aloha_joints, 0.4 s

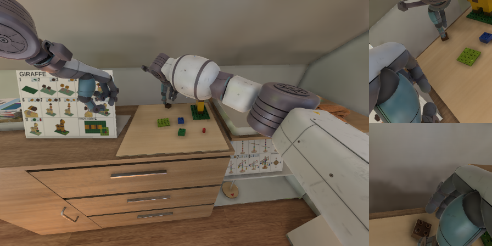R joints 125 -2 -84 63 51 -80 88, 922 256 917, 6 20 -98, 96 -29 0, 45, tips 21 25 153, 30 90 154, 6 90 154. L joints 144 85 -83 133 81 -83 48, 578 360 1035, -1 0 -100, -100 0 1, 9, tips 24 -37 133, 26 -79 136, 9 -54 93. Torso joints 284. Base. Camera 262 17 1248, 79 16 -59, 20 -98 0
[2.518, 1.478, -1.456, 2.316, 1.410, -1.443, 0.843, 0.08, 0.024, -0.037, 0.133, 0.026, -0.079, 0.136, 0.009, -0.054, 0.093, 2.189, -0.037, -1.462, 1.104, 0.891, -1.396, 1.535, 0.38, 0.021, 0.025, 0.153, 0.030, 0.090, 0.154, 0.006, 0.090, 0.154, 0.284, 0.000, 0.000, 0.000]

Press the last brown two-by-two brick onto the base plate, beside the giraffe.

[2.519, 1.479, -1.455, 2.316, 1.410, -1.443, 0.842, 0.08, 0.024, -0.037, 0.133, 0.026, -0.079, 0.135, 0.009, -0.054, 0.092, 2.173, -0.045, -1.502, 1.078, 0.896, -1.334, 1.538, 0.38, 0.021, 0.025, 0.153, 0.030, 0.091, 0.154, 0.006, 0.090, 0.154, 0.284, 0.000, 0.000, 0.000]
